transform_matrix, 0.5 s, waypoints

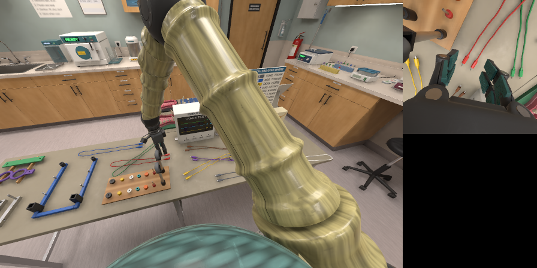R 720 61 905, 1 -2 -100, 97 23 0, 58. Base. Head -16 42. Camera 131 -23 1515, 71 -21 -67, -28 -96 0
matrix: -0.226 0.974 0.006 0.720 0.974 0.226 -0.021 0.061 -0.022 0.001 -1.000 0.905; gripper: 0.058
base: 0.000 0.000 0.000
head: -0.280 0.731

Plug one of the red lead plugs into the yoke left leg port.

matrix: 0.013 1.000 0.003 0.716 1.000 -0.013 -0.028 0.072 -0.028 0.003 -1.000 0.868
head: -0.278 0.731
